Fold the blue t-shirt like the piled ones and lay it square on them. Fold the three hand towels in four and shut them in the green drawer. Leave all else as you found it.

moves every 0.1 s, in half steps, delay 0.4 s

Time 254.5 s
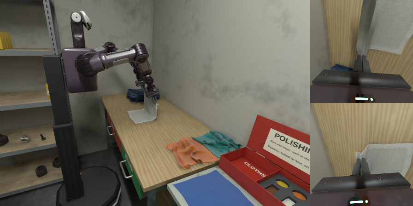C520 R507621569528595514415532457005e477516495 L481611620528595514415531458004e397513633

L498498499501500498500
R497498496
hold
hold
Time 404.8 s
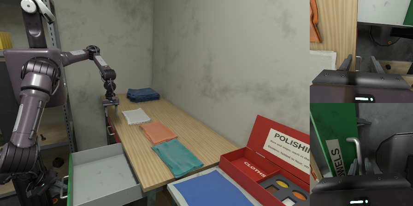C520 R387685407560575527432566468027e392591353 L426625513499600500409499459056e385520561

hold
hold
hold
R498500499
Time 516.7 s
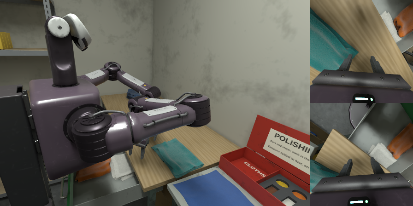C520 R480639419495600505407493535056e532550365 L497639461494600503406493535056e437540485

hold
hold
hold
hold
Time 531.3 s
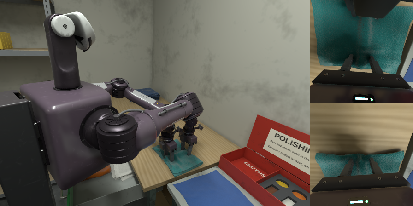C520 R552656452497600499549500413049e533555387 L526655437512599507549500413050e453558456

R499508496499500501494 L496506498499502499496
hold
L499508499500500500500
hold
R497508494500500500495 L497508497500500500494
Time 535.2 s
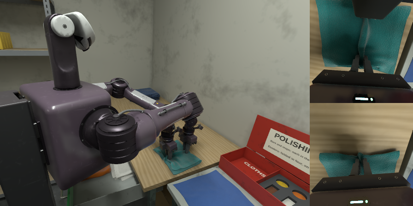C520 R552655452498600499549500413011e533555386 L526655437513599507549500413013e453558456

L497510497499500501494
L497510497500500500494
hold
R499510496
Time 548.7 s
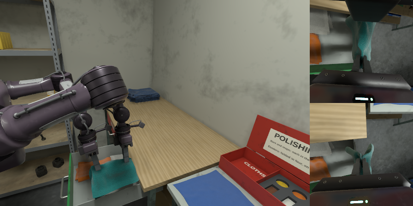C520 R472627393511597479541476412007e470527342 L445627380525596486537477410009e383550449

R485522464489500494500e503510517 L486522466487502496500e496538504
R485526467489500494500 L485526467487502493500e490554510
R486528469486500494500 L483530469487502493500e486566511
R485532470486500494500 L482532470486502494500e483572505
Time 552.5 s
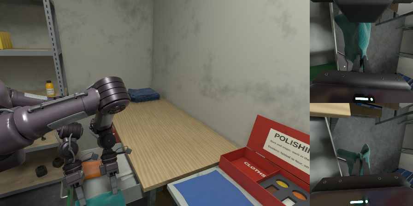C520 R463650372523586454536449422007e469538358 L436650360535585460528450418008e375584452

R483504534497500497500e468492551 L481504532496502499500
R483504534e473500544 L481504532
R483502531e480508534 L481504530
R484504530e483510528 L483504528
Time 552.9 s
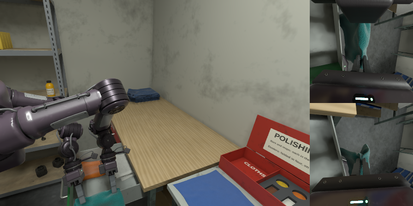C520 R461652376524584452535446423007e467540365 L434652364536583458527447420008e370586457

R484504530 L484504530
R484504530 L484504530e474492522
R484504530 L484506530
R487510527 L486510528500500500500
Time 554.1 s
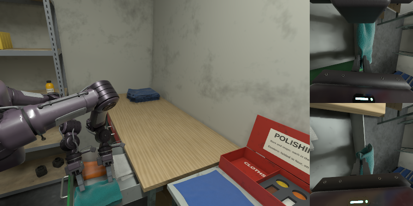C520 R452660397524584452535446423007e454548384 L424660384536583457527447420008e352586470

R491526517503500500500 L490526518503500500500e494498503
R491524517501500501500 L490524515503500500500
R491524514501500501500 L489524514501500501500
R493524515504500501500 L490524515501500501500
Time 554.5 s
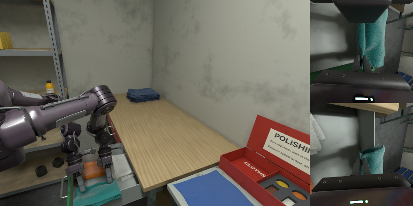C520 R449665401523585453535448422007e452552386 L422665388535584459528448419008e350587471

R493524515 L493524515501500501500
R491522517 L493524515
R491522517503500500500 L490522515501500501500
R490520518 L489520517
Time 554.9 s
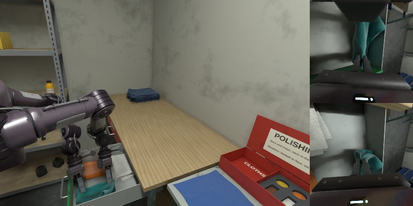C520 R448671405523586454536449422007e449557389 L420671392535585460528450418008e348588471

R490518518 L490520518
R490518518 L488518520503500500500
R490518518 L488518520
R491516517503500500500 L490516518
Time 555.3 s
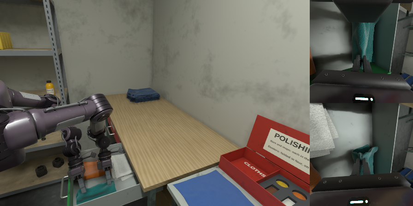C520 R446677409522587456536451421007e446562391 L419677396534586461529451418008e345589472

R491514517 L491516517
R493512515 L491514514e497496503
R493510513501498501500e486524506 L491510511501500501500
R496506507e494520500 L494506508
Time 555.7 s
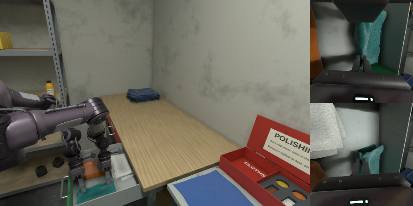C520 R444681413522587456536451420007e441566394 L417681400534586462529452417008e342590473

R497504503 L497504506
hold
hold
hold
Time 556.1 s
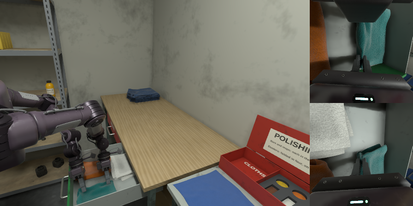C520 R442684417522588457537452420007e438570395 L415684404534586462529452417008e340589473

L499500499
hold
R501500496
hold
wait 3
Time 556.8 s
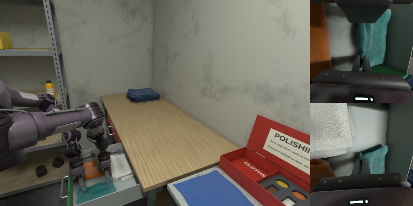C520 R442685417522588457537452420007e437572395 L415684405534586463529452417008e340589473

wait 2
R501498499500502500507 L499500499503498500510
L499500499503498500505
R501496499503500500520 L499498499501500501518
R500494500 L499498499501500501500
R500494500503500500523 L501498499504500501521
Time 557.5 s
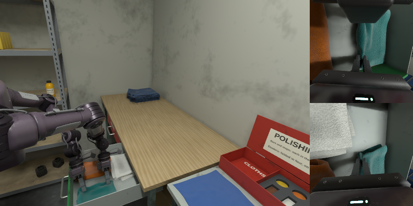C520 R442685417522588457537452420007e437572395 L415684405534586463529452417008e340589473

R500494500 L499496499
R499494501500500500519 L500494500500500500504
R494494503 L499494504
R493494504 L496492507
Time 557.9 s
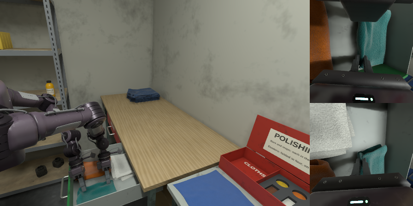C520 R442684417521588458536453420007e438571395 L415684405534587464530453417014e340589474

R494490506503500500500 L494488508503500500500
R494486508504500501500 L496486510504498501500
R494480511506500503500 L496482510506498503500
R493476513506500503500 L494478511506500503500
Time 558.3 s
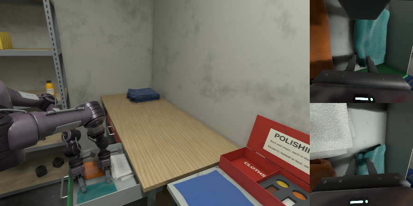C520 R442683418521588458536453420031e438570395 L414683406534587464530454416031e340589474

R493474513506500503500 L494474514504500501500
R493472510504500501500 L494472511504498501500
R497470508506500503500 L494470508506498503500
R500470506507500504500 L494470506507500504500
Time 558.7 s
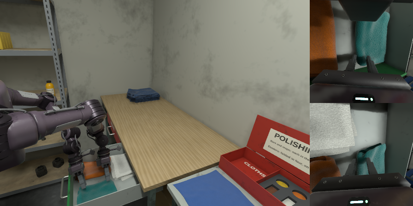C520 R440680421520590460537455418031e439568395 L413681408533588467531457416031e339586475

R503466506510500504500 L496466504508500506500e520472503
R507464507510500504500 L494464503508498509500
R508462509508500506500 L492462500510498510500
R508460509510500507500 L493460499510498510500
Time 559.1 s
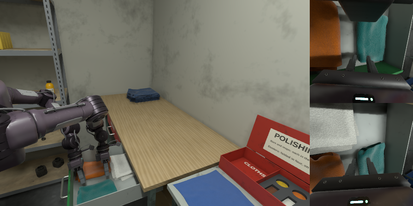C520 R439674424519591464538459417031e441563394 L412675411532590470533460414031e337583477

R508458509511500506500 L492458500510498510500
R510460507511500506500 L493458501511500509500
R507460507511500506500 L493460501510500507500
R506460506510502504503 L493464501508500509500
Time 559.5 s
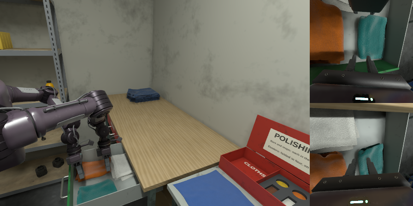C520 R441667426515594470539467414031e447556390 L411667412527593476536468412031e341577477

R503462500510510504500 L494466506510508507500
R503464492508518503505 L496466513510518504500
R507462485508524500500e524476465 L498466521510524504500
R510460476508528500500 L498466530511526503500e503462503
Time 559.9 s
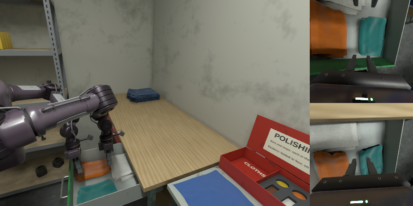C520 R442658428511597478540476412031e454550384 L409658413521596484538476411031e347572477

R514460469508528500500 L500466537510526502500e494460506
R519462462507528499504 L501468541510526502500
R522464456507528499500 L500472545510528502500
R523468452507528501500 L497474548508528503497e489458503
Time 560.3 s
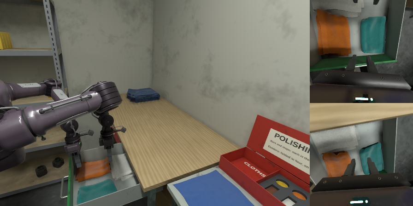C520 R444650427507599484530483406036e459544377 L408651416515598488529484405031e350565477

R525472451507528501500 L495478547508526503500e489456503
R523476449507526499505 L494482545510526502500e487462501
R523480449507526499500 L488488539510526502496e487476501
R523484449506528500500 L484492538510526502495e482482504
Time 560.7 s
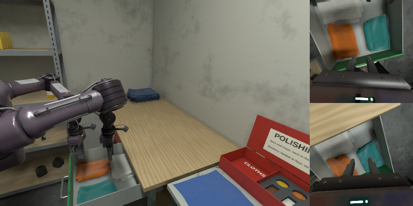C520 R448642420504599489509489401040e467540364 L408644425512599493509492401031e348558478

R523488446506528500500 L481496535510524499500
R522494442503528500504 L481500532509522497500
R523492441501530501500 L481498532509522497500
R523494438501530501500 L481500532509524497496
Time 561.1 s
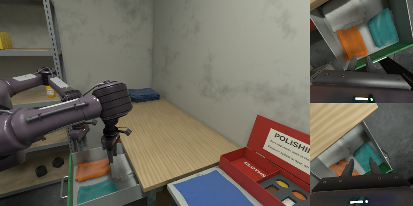C520 R454637409502600495488495401045e472538348 L407640435509600498489499401027e345549479

R523494432501528499500e498506426 L481500532507524496500
R523494427501528499504e492508421 L478498532507522496500
R523494427503528500500 L477498534507522499500
R522496425501526501500 L478500532507520499496
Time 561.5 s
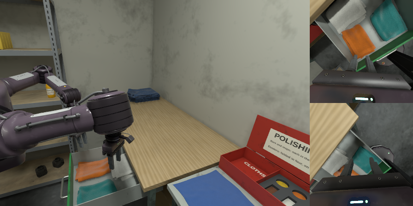C520 R459635397501600497467498406049e475540331 L403640442511599503471506404025e339547480

R522498431501524501500 L481500530506518497500
R519498442501520499500 L484500524506516497500
R512500458500514500500 L487498518504512499500
R507500473500508500500 L491498511503508500500
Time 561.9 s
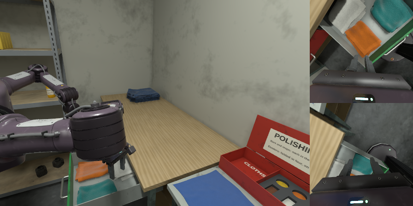C520 R465634382501600499447500415053e473543312 L399640450513599506455511412021e330546482

R504498487500504500500 L494500506
hold
hold
hold
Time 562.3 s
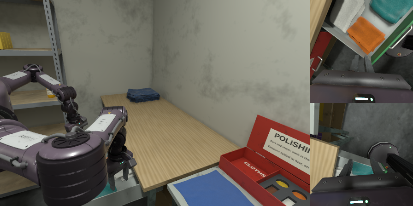C520 R469634369500600500435500424053e469549297 L396640455516598508444516418017e324547482

hold
hold
R496498501
hold
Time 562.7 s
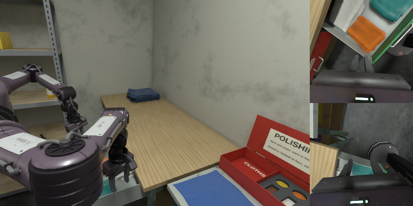C520 R470634367500600501433500425053e468550295 L395640456516598508443516419017e323547482

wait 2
R496494499e501490504 L499494499
R496482499e503478506 L499484499e500482500
R497468500e503466506 L497468500e500466500
R499456499e503458506 L497456500e499458499
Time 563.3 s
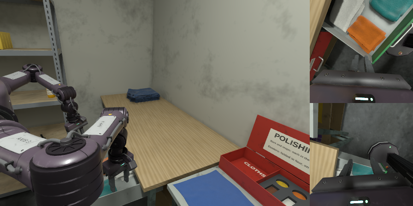C520 R470634368500600500433500425053e468550296 L395640456516598508443516419017e323547482

R499450499e501460504 L497452500e497458500
R497456500e503462506 L497456500e500462500
R497460500e503460506 L499458499e500462500
R497466500e503464506 L499466499e501468501
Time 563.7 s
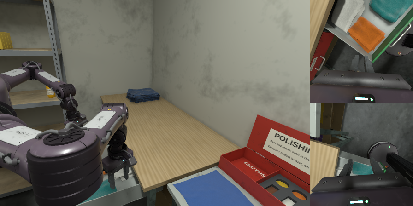C520 R470629368500600500433500425053e468546296 L395635456516598508443516419017e323543482

R497464500e503462506 L497466500e501466501
R499462499e503458506 L497462500e500462500
R499462499e503462506 L497464500e500464500
R496464499e503464506 L497466497e501464501
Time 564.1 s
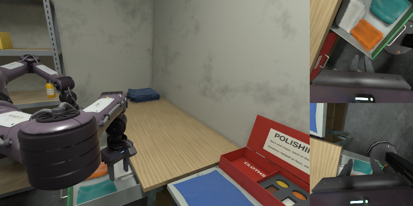C520 R470619368500600501433500425053e468537296 L395625456516598508443516419017e323534482

R496470499e504462507 L499472499e503466500
R497482500e504472507 L497484500e503478500
hold
hold
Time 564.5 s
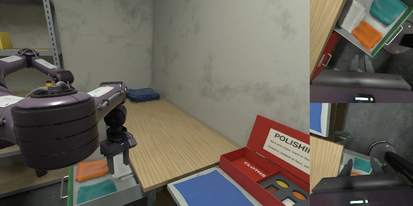C520 R470611368500600500433500425053e468529296 L395618456516598508443516419017e323526482

hold
hold
L497502494501502499500
L497508489501502499497
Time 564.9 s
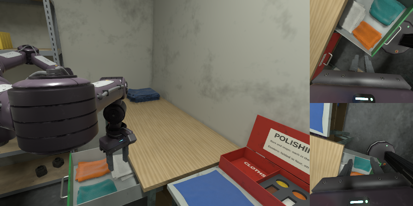C520 R470609368500600500433500425053e468524296 L395615456516598508443516419017e323521482

L495516480503506497500
L495524474503508497500
L493532465504510496500
L493538459506512494496
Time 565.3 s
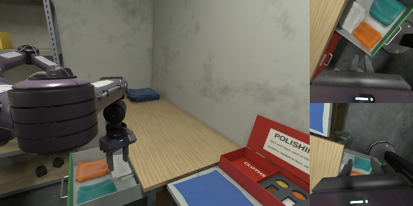C520 R470608368500600500433500425053e468524296 L395616455516598509443517420017e323521482

L491540453506514494500
L491542450506514494500
L488544450506514494500
L488544450506514494500e540528495
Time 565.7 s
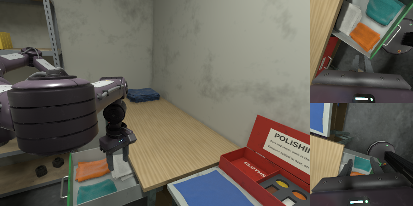C520 R470608368500600500433500425053e468524296 L395622449519598510438520424009e326524482

L489542449506514494500
L488542448506514494497
L485542445507514493500
L484540443509514492491
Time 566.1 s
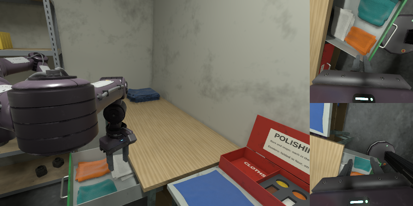C520 R470608368500600500433500425053e468524296 L393632438524596512431526432009e333531482

L482538439511514492500
L481540435511512492500
L479538433511512489500e558566454
L481534440510512490500e540566455
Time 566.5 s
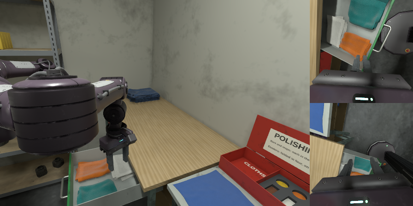C520 R470608368500600500433500425053e468524296 L391641427530594515426533441009e343539479

L489520463506508494500e486562486
Le435552514
R496498501 L496500501e416542520
L496498501e421534516
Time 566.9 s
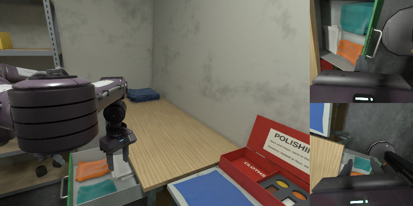C520 R470608367500600501433500425053e468524296 L387650412538590519423543452000e356553471

Le429530511
Le436522506
Le441516505
Le448512504
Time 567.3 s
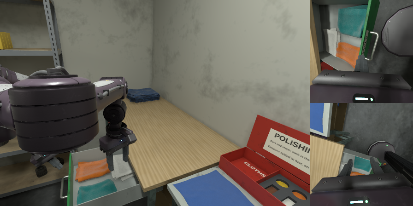C520 R470608368500600500434500425053e468524296 L387652410539590520423544454000e346565471

Le455508502
Le459506501
Le463506500
Le466508497
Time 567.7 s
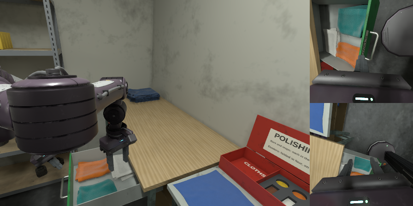C520 R470609367500600501433500425053e468524296 L387652410539590520423544454000e330572471

Le469510494
Le472510494
Le473510493
Le475512488
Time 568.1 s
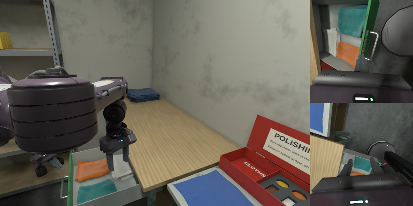C520 R470609367500600500433500425053e468524296 L387652410539590520423544454000e321574471

Le476516484
Le478518483
Le479520481
Le479522476
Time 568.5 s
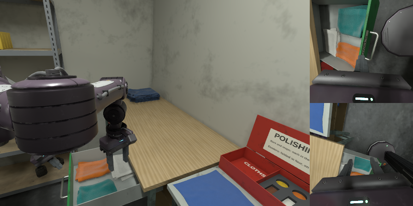C520 R470609367500600500433500425053e468524296 L387652410539590520423544454000e314576469

Le478524471
L497508491501502496500e506520483
L495524477507508493500e566508505
L493536479510510490500
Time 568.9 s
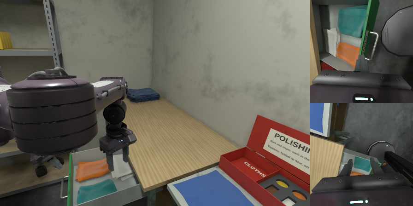C520 R470609367500600500433500425053e468524296 L387652410539590520423544454000e309580465

L497542491509508492500
L497544497504504496500
L496544499501502496500
L499542501501502496500
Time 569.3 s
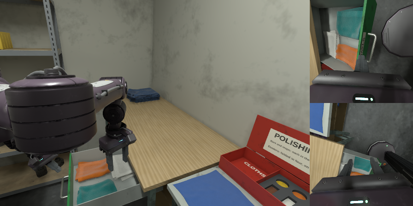C520 R470608367500600500433500425053e468524296 L386655407543588521422548459000e313584462

L503542503501502496500
L506538503
L507532504500502497500
L504524504
